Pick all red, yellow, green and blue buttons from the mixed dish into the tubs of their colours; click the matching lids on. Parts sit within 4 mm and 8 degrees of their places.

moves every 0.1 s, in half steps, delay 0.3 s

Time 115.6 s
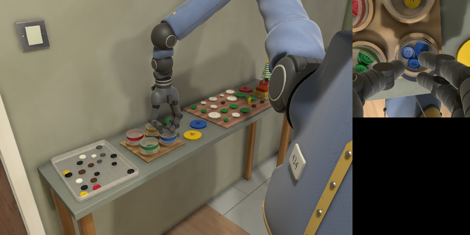C526 R483632501500600500586500552016t500480677i515519678m485519678e568488531

R446494433498494501500
R449496435498494501500
R449496435498494501500
R446498433498494501500
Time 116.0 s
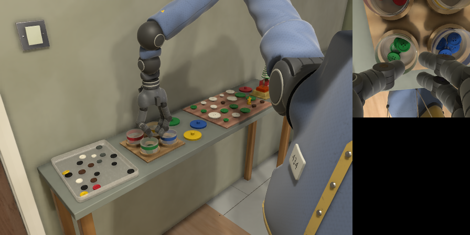C526 R473630489500600501583499555016t500480677i515519678m485519678e557491532

R444498432498494501500
R443500430500492503500
R438500424500492503500
R436502421498492501500
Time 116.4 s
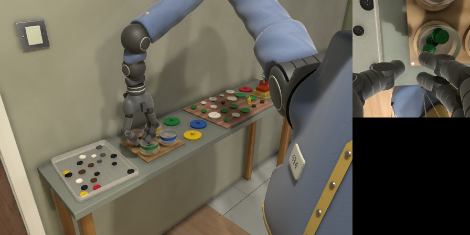C526 R462630475501600500581499559016t500480677i515519678m485519678e540490528

R436506421498492501500
R436508423498492501500e412506456
R434512422498494501500e411514454
R437520425497494502500
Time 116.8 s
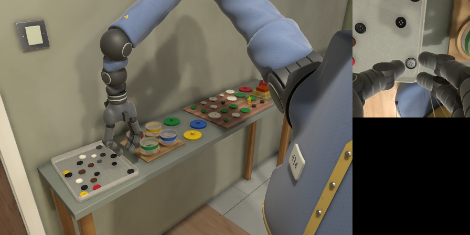C526 R449631460501600501577499563016t500480677i515519678m485519678e519484517

R446526433500492503500e423528463
R459528451500492503500e442546489
R477528472e461546501
R492522489e480528503
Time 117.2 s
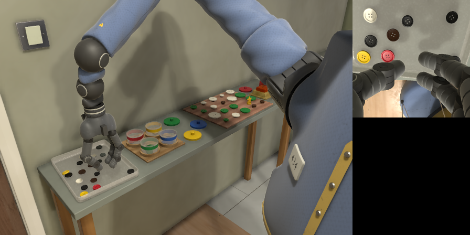C526 R435635443501600500574499567016t500480677i515519678m485519678e499484504

R499508496
hold
hold
hold
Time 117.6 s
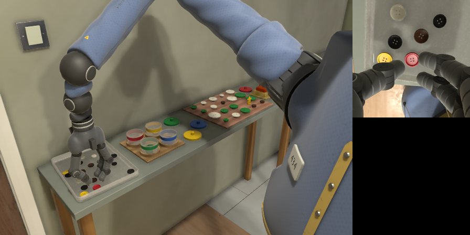C526 R429641436501600500572499570016t500480677i515519678m485519678e490491501

R504514502
R506528505t500504500i500496500m500495500
R505526504t500505500i500495500
R504516499t500505500i500495500m500495500
